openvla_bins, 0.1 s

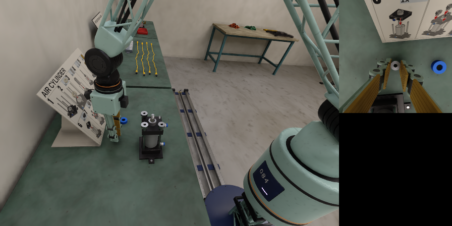R -236 93 700, -12 76 64, 10 -63 77, 24. Camera 1433, 12 -76 -64

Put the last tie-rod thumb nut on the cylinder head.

129 123 124 128 126 126 22
